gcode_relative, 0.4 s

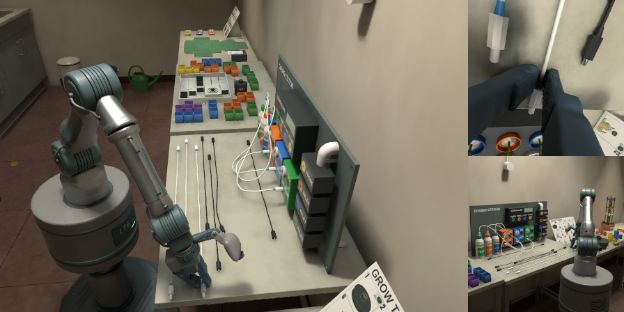R 569 -207 11, 28 12 -95, 87 38 30, 11. Base. Camera 821 -759 849, -24 79 -56, 96 30 1

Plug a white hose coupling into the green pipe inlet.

G91 G1 X0.4 Y0.0 Z26.5 A0.0 B0.0 C0.0 S0.3
